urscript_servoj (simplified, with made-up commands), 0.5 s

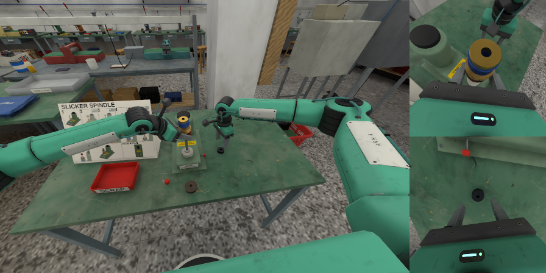R joints 90 35 -102 89 -90 79 -54, 643 -183 78, -1 -1 -100, 95 31 -1, 63. L joints 81 38 -84 111 -107 46 14, 605 0 192, 35 -66 -67, -88 -47 0, 53. Torso joints 630. Base. Head -9 43. Camera 139 -13 606, 72 -11 -68, -15 -99 0
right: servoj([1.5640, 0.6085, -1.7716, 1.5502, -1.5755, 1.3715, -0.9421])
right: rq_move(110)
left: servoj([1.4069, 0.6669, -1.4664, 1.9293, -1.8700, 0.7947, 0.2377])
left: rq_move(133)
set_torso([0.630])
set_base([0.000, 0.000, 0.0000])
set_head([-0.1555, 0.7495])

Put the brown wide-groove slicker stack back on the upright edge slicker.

left: servoj([1.3919, 0.6709, -1.4642, 1.9178, -1.8470, 0.7793, 0.2195])
left: rq_move(156)
